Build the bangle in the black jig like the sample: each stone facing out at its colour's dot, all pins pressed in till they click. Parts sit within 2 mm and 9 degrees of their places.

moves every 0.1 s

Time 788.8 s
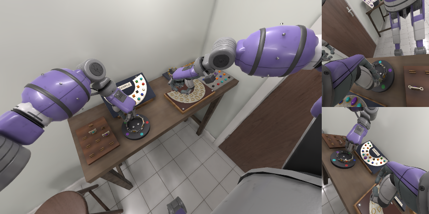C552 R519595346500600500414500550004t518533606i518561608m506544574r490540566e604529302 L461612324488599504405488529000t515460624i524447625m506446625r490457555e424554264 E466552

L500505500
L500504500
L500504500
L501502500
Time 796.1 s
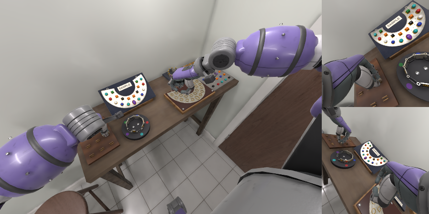C552 R519595346500600500414500550004t518533606i518561608m506544574r490540566e604529302 L442617310505600493562491422000t515461625i523446625m506447626r490459564e406570236 E466552

Lt501489496r500500497
L500495500r500500497
L500485500e496492503
L504475501500505500500r500500497e493486505
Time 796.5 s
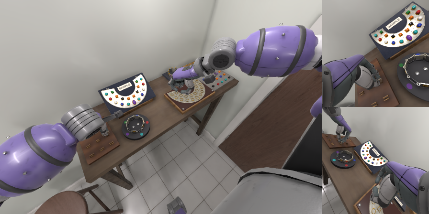C552 R519595346500600500414500550004t518533606i518561608m506544574r490540566e604529302 L442614310505600493562491422000t515461625i524446625m507447626r490459561e405569236 E466552

L511470502500516499500
L518475503499527499500r500499497
L522486505499536499500
L523496505499540499500
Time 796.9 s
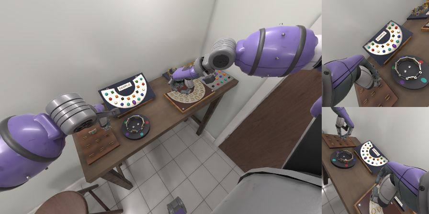C552 R519595346500600500414500550004t518533606i518561608m506544574r490540566e604529302 L448605311503599490533490406000t515461625i524446625m507447626r490459557e402563238 E466552

L523499504499542499500t501487496i499505498m498508496r500499499e494488502
L523500504499542500500t501485495i499506498r500499499
L524501505498542500500m498509495r500499499
L525504505498539499500
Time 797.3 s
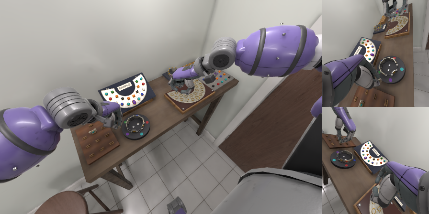C552 R519595346500600500414500550004t518533606i518561608m506544574r490540566e604529302 L457605312496599488475488404000t515461625i524446625m506447626r490457556e401559240 E466552

L525509505499532499500i498506497
L519515503500522500500t502484494m500508496
L510515502
L503512500500503500500t501489496i500504498m500506497
